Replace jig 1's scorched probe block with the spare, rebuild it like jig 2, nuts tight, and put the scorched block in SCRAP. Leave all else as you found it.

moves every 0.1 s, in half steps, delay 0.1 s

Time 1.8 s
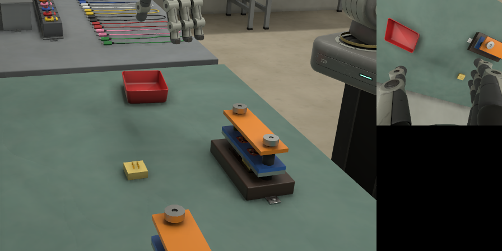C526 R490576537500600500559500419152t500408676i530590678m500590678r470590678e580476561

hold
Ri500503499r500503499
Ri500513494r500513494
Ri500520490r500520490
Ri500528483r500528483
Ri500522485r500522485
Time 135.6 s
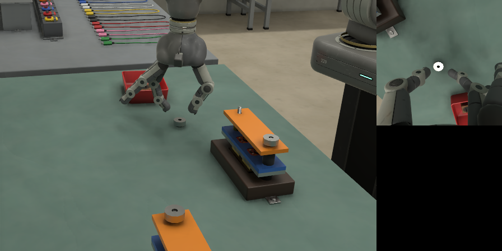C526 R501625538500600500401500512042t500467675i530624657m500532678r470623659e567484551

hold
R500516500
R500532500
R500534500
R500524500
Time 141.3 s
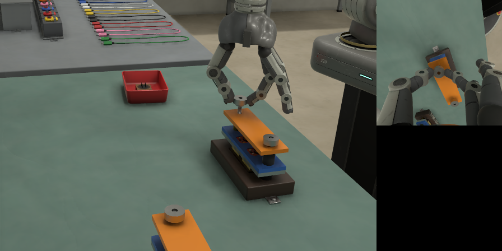C526 R532604504500600500599500488023t500475675i530594676m500521678r470595676e588473558

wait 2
R500502500
R500504500
R500506500
R500508500
R500508500
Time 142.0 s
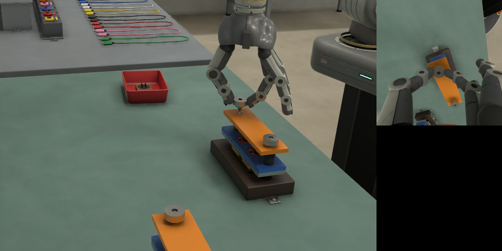C526 R532605504500600500599500488023t500475675i530594676m500521678r470595676e587474558

R500508500
R501508502
R501508502
R500506500
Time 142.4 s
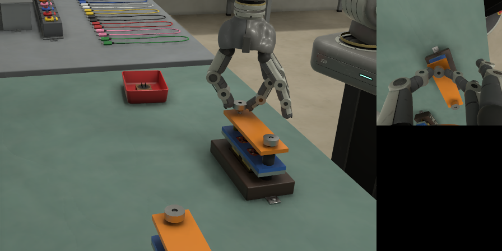C526 R532607504500600500599500488023t500475675i530594676m500521678r470595676e586474558

hold
hold
R500502500500514500500
R500502500500534500500
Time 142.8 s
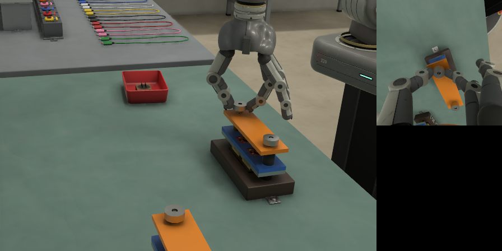C526 R532607504500600500599500487023t500475675i530594676m500521677r470595676e585474558

R499502498500556500500
R499502498500574500500
R499502498500582500500
R499502498500578500500
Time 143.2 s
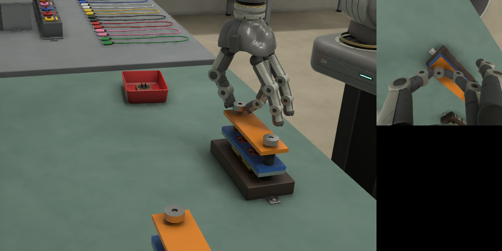C526 R532608504500600500583500444023t500475675i530594676m500521677r470595676e586474557

R499502498500548500500
R499502498500518500500
hold
hold
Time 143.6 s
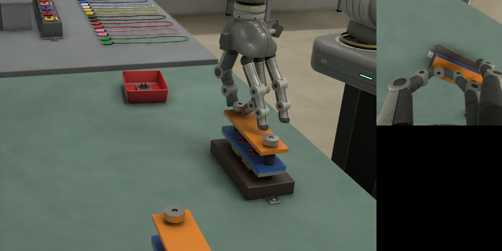C526 R532608504500600500562500422023t500475675i530594676m500521677r470595676e587474556

R500500500
hold
hold
hold
R500500500
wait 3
Rt500509497m500485495
Rt500504499m500493498
Rt500499500m500500501
Rt500498500m500501500
Rt500497500m500503500
Rt500496500m500504499
hold
Rt500499500i500510495m500504500r500510495
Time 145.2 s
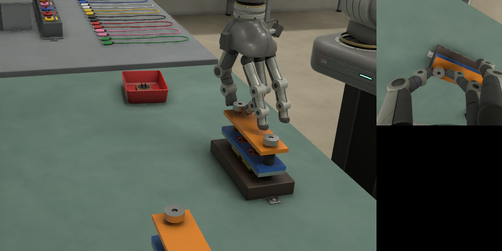C526 R532607504500600500562500422031t500471675i530594676m500525678r470595676e587474556

Rt500499500i500517491r500517491
R516498499i500517491m500503500r500517490
R541498496i500516489m500502500r500516489
R554498487i500514489r500514489
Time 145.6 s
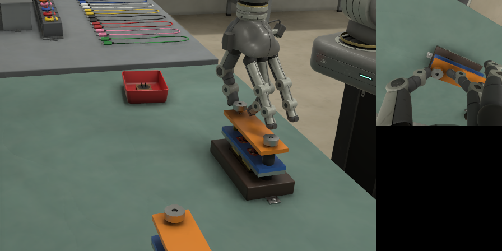C526 R535607504500600500562500422037t500468676i530611668m500528678r470611668e588474556

R555500471t500503500i500510492r500510492
R533500450
R504500432t500506499
R468500444
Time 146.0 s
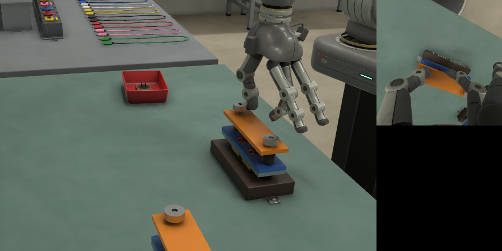C526 R544607496500600500562500421038t500468676i530623659m500529678r470622659e592473555

R441502475r500501500
R440500512t500499500i500501499r500502499
R459500539
R484498550i500502499
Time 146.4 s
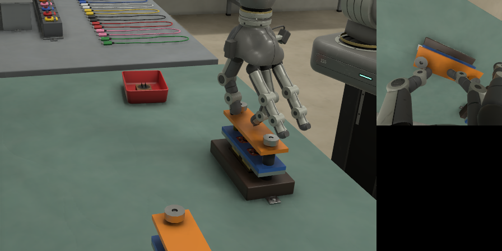C526 R533607493500600500562500422035t500470675i530623658m500529678r470624657e583476551

R507500551
R532502543
R550500526
R555500498i500501499
